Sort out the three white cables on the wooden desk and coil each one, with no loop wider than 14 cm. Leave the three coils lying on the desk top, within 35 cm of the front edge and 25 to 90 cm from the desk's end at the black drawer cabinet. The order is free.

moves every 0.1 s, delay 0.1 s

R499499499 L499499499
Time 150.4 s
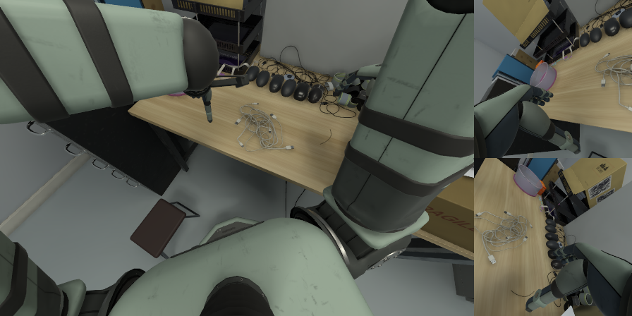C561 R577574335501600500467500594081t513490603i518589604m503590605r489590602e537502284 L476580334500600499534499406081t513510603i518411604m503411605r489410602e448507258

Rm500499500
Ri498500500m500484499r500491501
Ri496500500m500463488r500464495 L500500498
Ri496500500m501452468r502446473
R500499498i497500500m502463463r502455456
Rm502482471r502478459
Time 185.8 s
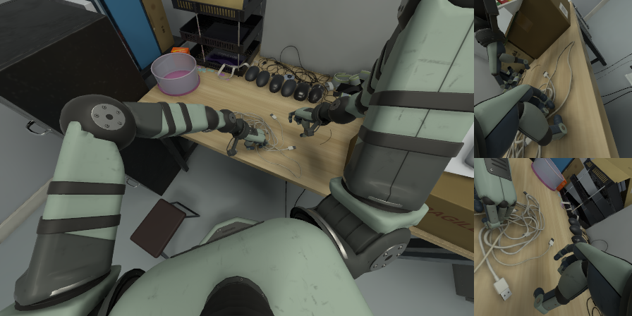C561 R556619348499600500460500591041t513503598i513576598m506537562r492534555e551512301 L518634333509600501402509484008t515475590i515446592m505464563r492466556e445549291

Lt500500501
Lt499499501i500501500
Lt500496500i501505500
L499501499t500496500
Li500505500
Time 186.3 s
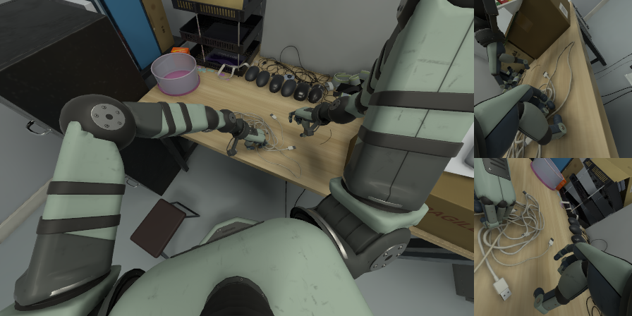C561 R556619348500600500459500591041t513503598i513576598m506537562r492534555e551512301 L518634333509600501402509485003t515472590i515449592m505464563r492466556e445549291

Li500505500
Li500505500
Lt500498501i501505500
Lt500497500i501505499
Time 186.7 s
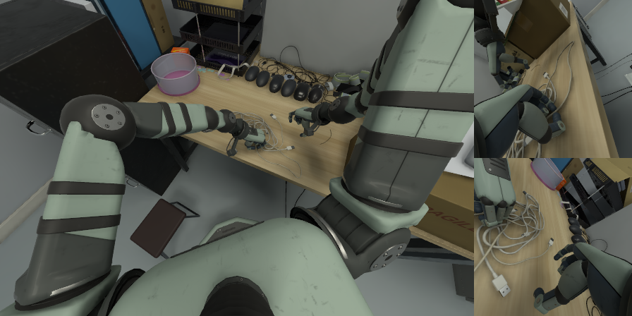C561 R556619348500600500459500591041t513503598i513576598m506537562r492534555e551512301 L518634333509600501402509485000t515471590i515453592m505464563r492466556e445549291

Lt500496500i501505499
Lt500496500i501505499
Lt500496500
Lt500499499i500502499
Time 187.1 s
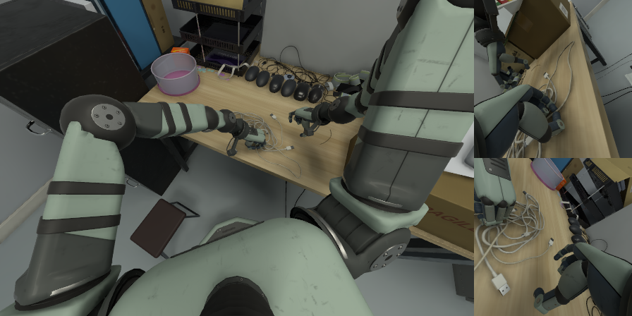C561 R556619348500600500459500591041t513503598i513576598m506537562r492534555e551512301 L518634333509600501402509484000t515469591i516456593m505464563r492466556e445549291

Lt500494497i500506496m500500498r500500498
Lt501490494i502511493m500500497
L500496495t502487493i503512492r500500497
L500489488t501488493i503512492m500500497
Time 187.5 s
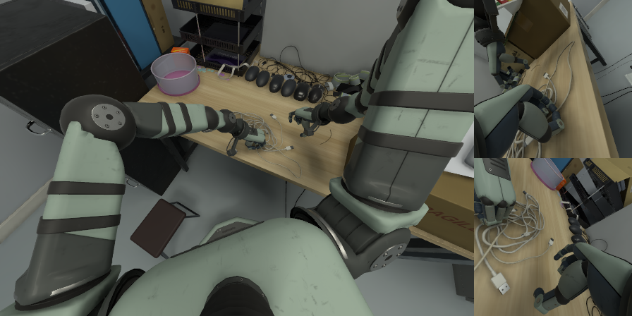C561 R556619348500600500459500591041t513503598i513576598m506537562r492534555e551512301 L518634332509600501402509485000t515468590i516457592m506463560r492466554e445548291

L501486485500495500500m500500497r500500498
L502488486500488500500r500500498
L503493487500482500500t501489494m500500497r500500498
L504497488500479500500r500500498e499491496
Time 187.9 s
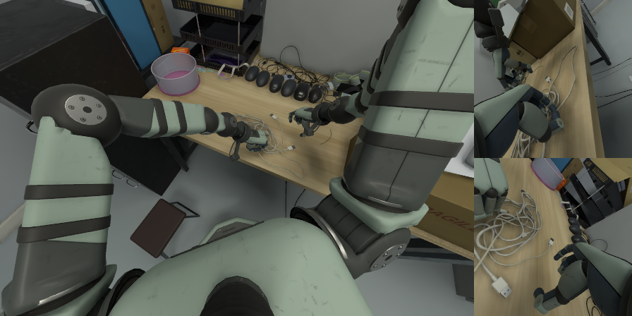C561 R556619348500600500459500591041t513503598i513576598m506537562r492534555e551512301 L519630327509600502404509473000t515467589i516458591m506463557r492466552e444543289

L504500489500478500500m500500497r500500498
L504500489500477500500r500500498
L505501489500477500500m500500498r500499498
L505502489500478500500m500499498
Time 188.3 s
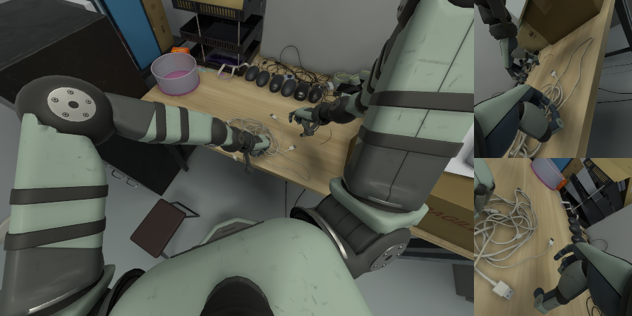C561 R556619348500600500459500591041t513503598i513576598m506537562r492534555e551512301 L521630322507600505421508440000t515466589i516458591m506463554r492466549e447538287

L504505490500478500500r500499499e515503501
L503509491500480500500r500499499e509516507
L502509494500486500500e506517507
L500504497r500499499
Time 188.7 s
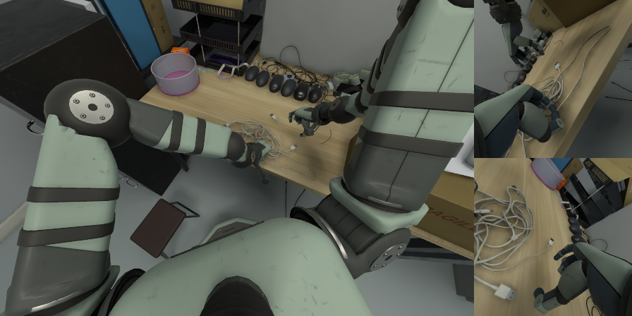C561 R556619348500600500459500591041t513503598i513576598m506537562r492534555e551512301 L522633319505600506440508420000t515466589i516458591m506462553r492465548e451542288

L499500498501498500500
hold
hold
L500500499
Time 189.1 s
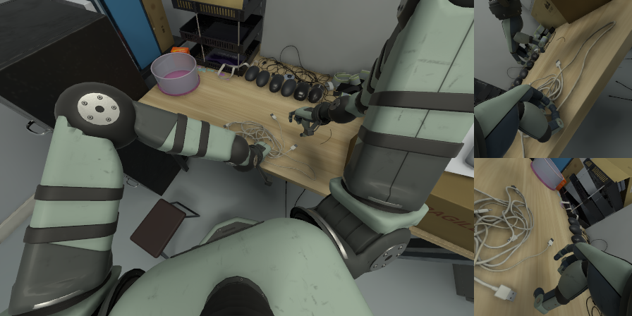C561 R556619348500600500459500591041t513503598i513576598m506537562r492534555e551512301 L522633319505600507442509419000t515466589i516458591m506462553r492464547e452542289

hold
hold
hold
hold
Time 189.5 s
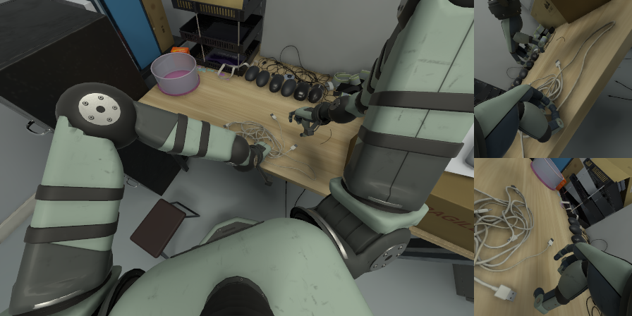C561 R556619348500600500459500591041t513503598i513576598m506537562r492534555e551512301 L522633319505600507442509419000t515466589i516458591m506462553r492464547e452542288

L499497500
L497490503
L495481506
L493476506500499500500
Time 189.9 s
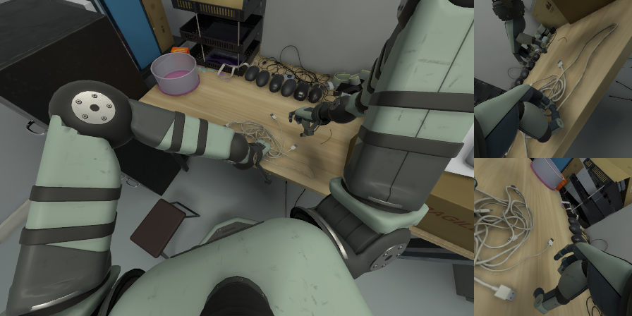C561 R556619348500600500459500591041t513503598i513576598m506537562r492534555e551512301 L521629321505600507442509419000t515466589i516458591m506462553r492464547e450540287

L493475504500497500500
L493477499500494500500
L494482494500491500500
L496491488500490500500
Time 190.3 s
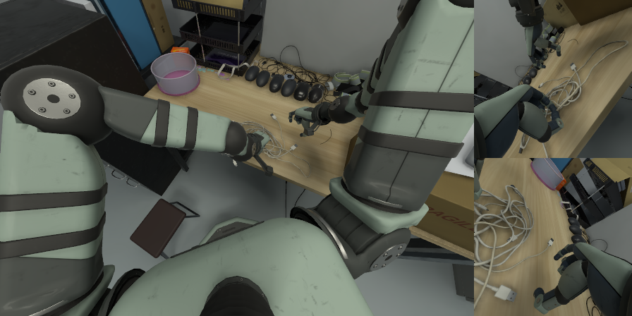C561 R556619348500600500459500591041t513503598i513576598m506537562r492534555e551512301 L518620321505600508449509415000t515466589i516458591m506462553r492464547e449533284

L499502483500491500500
L504511484500496500500
L511518487500501500500
L514520491500504500500e512517509
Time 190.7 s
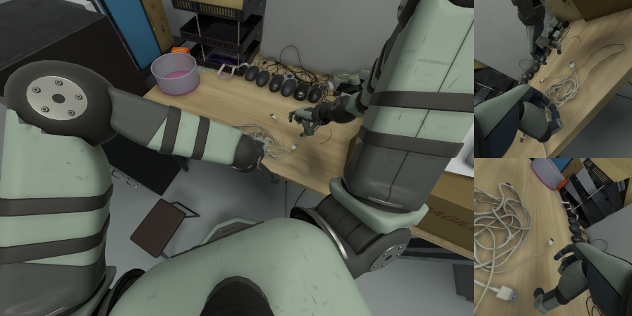C561 R556619348500600500459500591041t513503598i513576598m506537562r492534555e551512301 L520624316504600508454509412000t515466589i516458591m506462553r492464547e455533284

L516520494500506500500e507522511
L516518496500508500500e502526512
L514516496500508500500e499526511
L509509497e499517507
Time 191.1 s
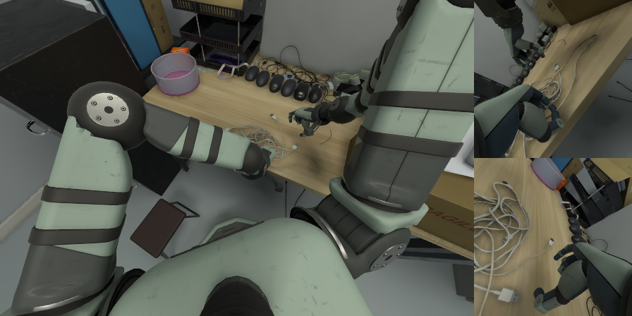C561 R556619348500600500459500591041t513503598i513576598m506537562r492534555e551512301 L526631314504600507446508416000t515466589i516458591m506462553r492464547e457541288

hold
hold
hold
hold
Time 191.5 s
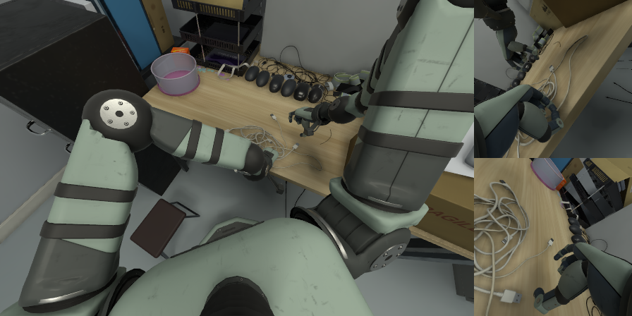C561 R556619348500600500459500591041t513503598i513576598m506537562r492534555e551512301 L528633313505600507444508417000t515466589i516458591m506462553r492464547e457545289

hold
hold
hold
hold
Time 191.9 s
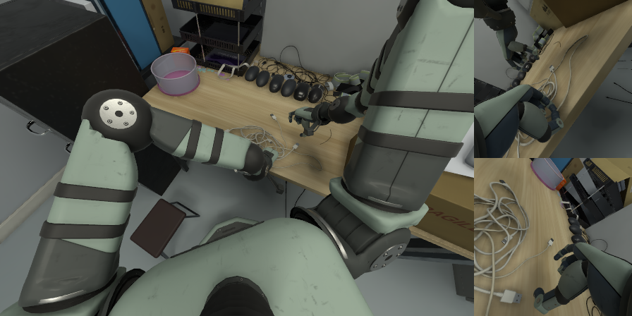C561 R556619348500600500459500591041t513503598i513576598m506537562r492534555e551512301 L528633313505600507444508417000t515466589i516458591m506462553r492464547e457545289

hold
hold
hold
hold
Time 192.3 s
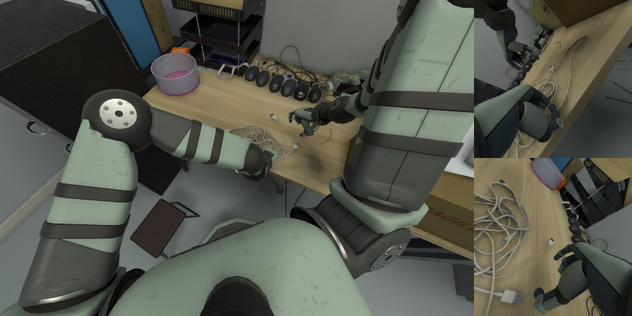C561 R556619348500600500459500591041t513503598i513576598m506537562r492534555e551512301 L528633313505600507444508417000t515466589i516458591m506462553r492464547e457545289

hold
hold
hold
hold
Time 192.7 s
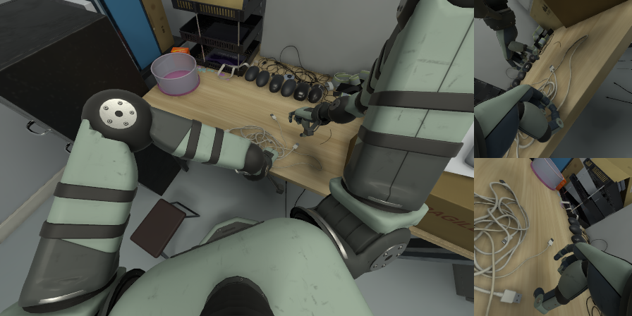C561 R556619348500600500459500591041t513503598i513576598m506537562r492534555e551512301 L528633313505600507444508417000t515466589i516458591m506462553r492464547e457545289

hold
hold
hold
hold
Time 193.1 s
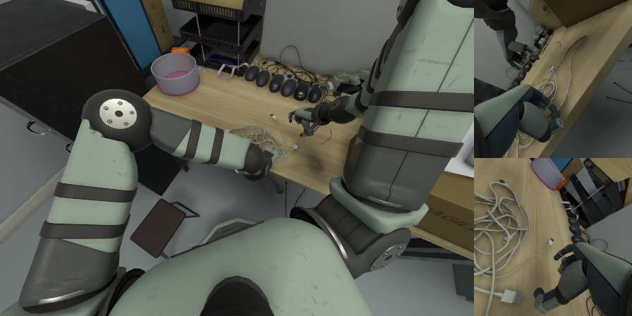C561 R556619348500600500459500591041t513503598i513576598m506537562r492534555e551512301 L528633313505600507444508417000t515466589i516458591m506462553r492464547e457545289

hold
hold
hold
hold
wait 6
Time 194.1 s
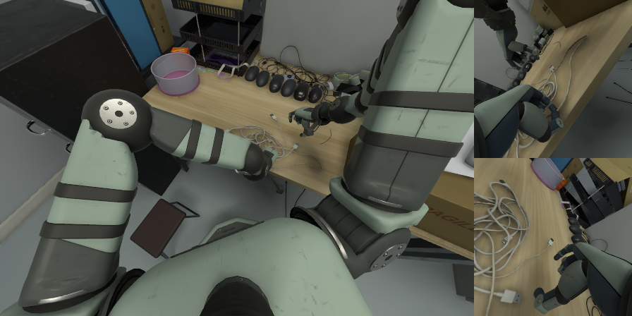C561 R556619348500600500459500591041t513503598i513576598m506537562r492534555e551512301 L528633313505600507444508417000t515466589i516458591m506462553r492464547e457545289

hold
hold
hold
hold
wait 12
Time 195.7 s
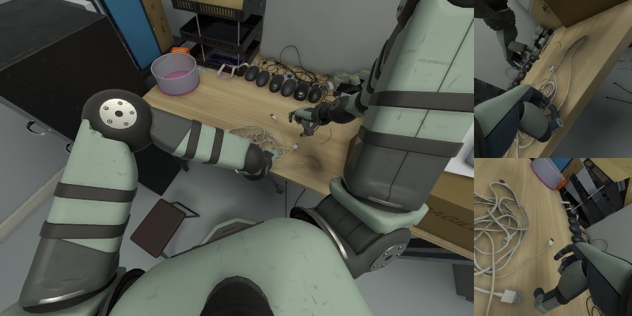C561 R556619348500600500459500591041t513503598i513576598m506537562r492534555e551512301 L528633313505600507444508417000t515466589i516458591m506462553r492464547e457545289

hold
hold
hold
hold
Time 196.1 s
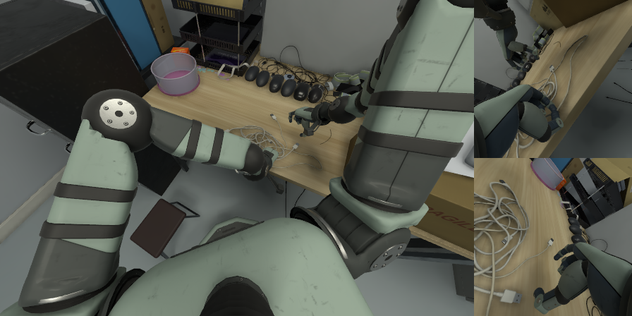C561 R556619348500600500459500591041t513503598i513576598m506537562r492534555e551512301 L528633313505600507444508417000t515466589i516458591m506462553r492464547e457545289

hold
hold
hold
hold
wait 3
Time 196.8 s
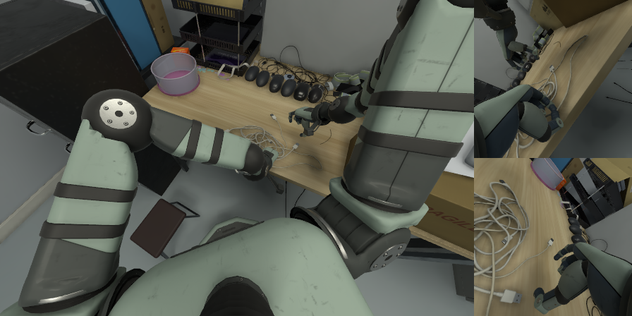C561 R556619348500600500459500591041t513503598i513576598m506537562r492534555e551512301 L528633313505600507444508417000t515466589i516459591m506462553r492464547e457545289

hold
hold
hold
hold
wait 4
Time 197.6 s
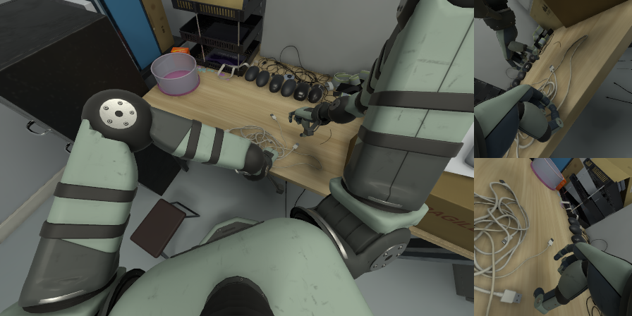C561 R556619348500600500459500591041t513503598i513576598m506537562r492534555e551512301 L528633313505600507444508417000t515466589i516459591m506462553r492464547e457545289

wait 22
L493485506500499500500
L486470513501498500500
L484462514502498499500
L487461511503498498500
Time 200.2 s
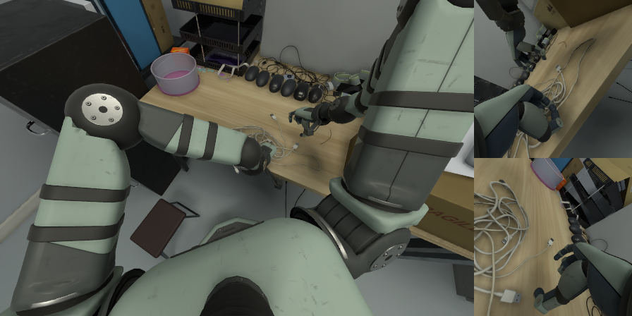C561 R556619348500600500459500591041t513503598i513576598m506537562r492534555e551512301 L524625317505600508446509416000t515466589i516459591m506462553r492464547e451539287

L491459507505499496500
L494457503507500496500e482482490
L498457498508500495500
L501460496508500495500
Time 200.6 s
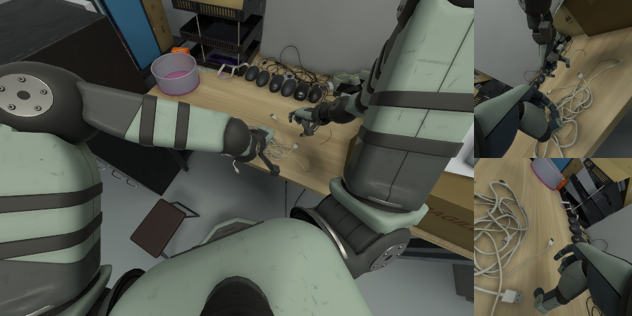C561 R556619348500600500459500591041t513503598i513576598m506537562r492534555e551512301 L521608320510598516448519417000t515466589i516459591m506462553r492464547e443530282

L501476496505500497500i502511493
L501491497
hold
Lt501489494i502511492
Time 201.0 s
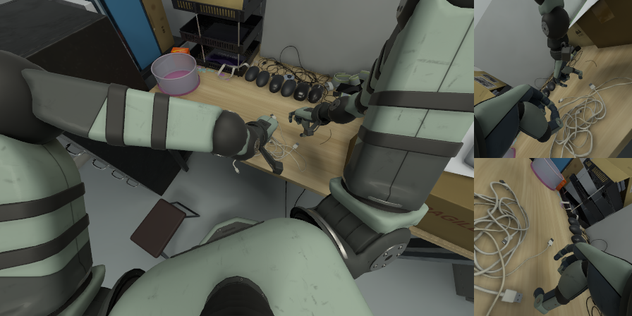C561 R556619348500600500459500591041t513503598i513576598m506537562r492534555e551512301 L522599320514597522449526418000t515466589i516459591m506462553r492464547e442527280

hold
hold
Lt502489494
L504507496498498498500
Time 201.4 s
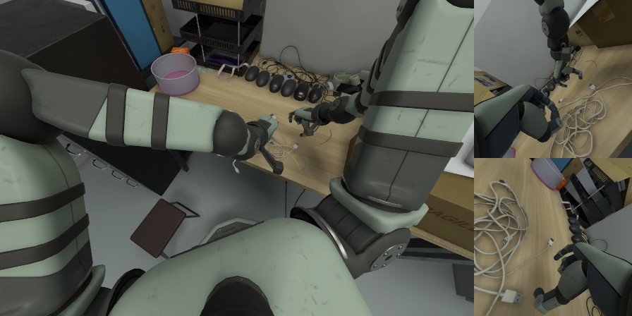C561 R556619348500600500459500591041t513503598i513576598m506537562r492534555e551512301 L522599320514597522449526418000t515466589i517459591m506462553r492464547e442527280

L512521490494494494500
L517531487491491492500
L518534486490490491500
L517533487491491491500
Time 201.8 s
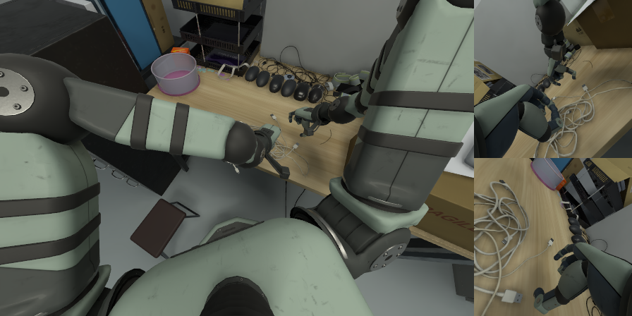C561 R556619348500600500459500591041t513503598i513576598m506537562r492534555e551512301 L527609316520597514459521411000t515466589i517459591m506462553r492464547e450533284

L514532488492492492500
L511532490493494493500
L509530493495495493500e507528511
L506527495497496495500e503528510
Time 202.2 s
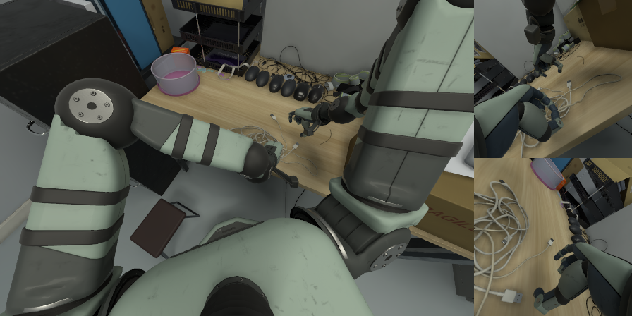C561 R556619348500600500459500591041t513503598i513576598m506537562r492534555e551512301 L533621312529596506470515406000t515466589i517459591m506462553r492464547e455541288

L504524496e501529509
L502517497e499524507
L500508498500500500500e498513504
Le499503501
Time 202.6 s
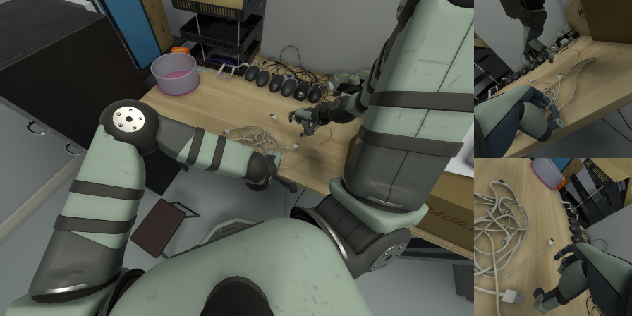C561 R556619348500600500459500591041t513503598i513576598m506537562r492534555e551512301 L535631310533594504474513404000t515466589i517459591m506462553r492464547e456552291

hold
hold
Lt502491495i502509493m500500501
Lt500497498i500501497m500501504r500501503
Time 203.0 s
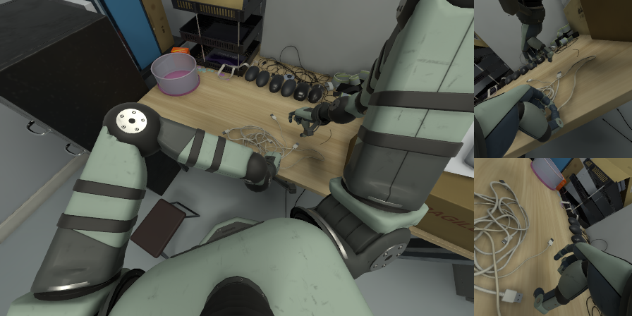C561 R556619348500600500459500591041t513503598i513576598m506537562r492534555e551512301 L535632310533594504474513404000t515466589i517459591m506462553r492464547e456553292

Lt500505501i499492500m500501507r500502507
Lt500509502i499489501m500501505r500501506
Lt500510502i498488501r500501505
Li499493501m500500502r500500503
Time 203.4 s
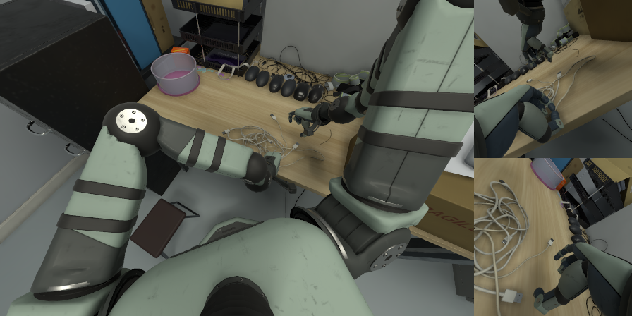C561 R556619348500600500459500591041t513503598i513576598m506537562r492534555e551512301 L535632310533594504473513404001t515471590i515451591m506464559r492466553e456553292

Lt500502500i500498500m499500504
hold
Li500501500
hold
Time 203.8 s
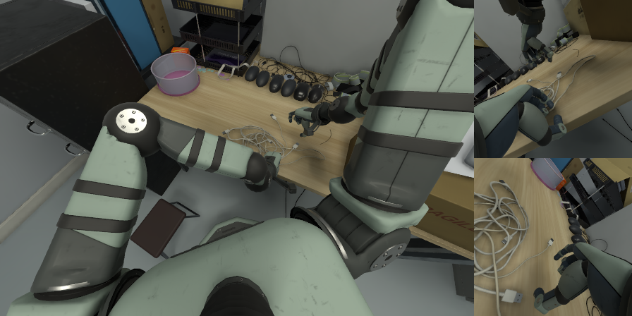C561 R556619348500600500459500591041t513503598i513576598m506537562r492534555e551512301 L535632310533594504473513404007t515474591i515446592m505464562r492466555e456553292

L498494501
L495484505
L491479514500504503500
L488480524499511509500
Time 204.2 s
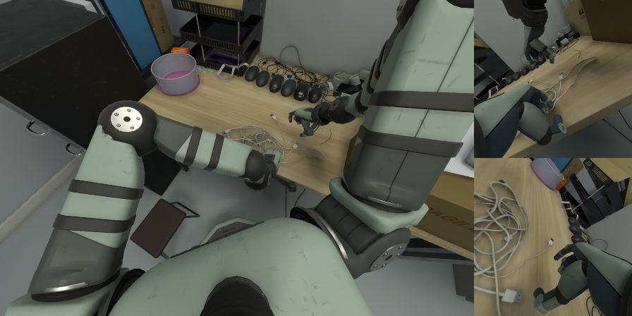C561 R556619348500600500459500591041t513503598i513576598m506537562r492534555e551512301 L534628312533594504473513405007t515474591i515447592m505464562r492466555e453549291

L486484532498516513500
L485488536498518514500
L485494538499517513500
L486500538499516513500
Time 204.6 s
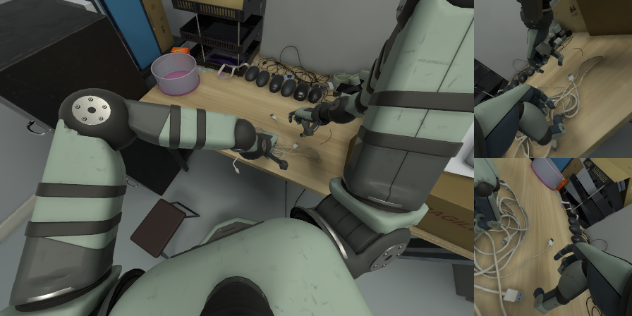C561 R556619348500600500459500591041t513503598i513576598m506537562r492534555e551512301 L528622326515599496450504413007t515474591i515447592m505464562r492466555e449544290

L486506537498516513500
L486508537498515512500
L489507528499512509500
L495503512
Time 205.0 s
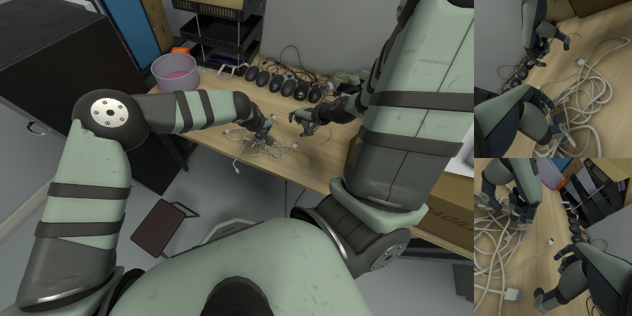C561 R556619348500600500459500591041t513503598i513576598m506537562r492534555e551512301 L521625342495600492433491427007t515474591i515447592m505464562r492466555e456547290

hold
hold
hold
hold
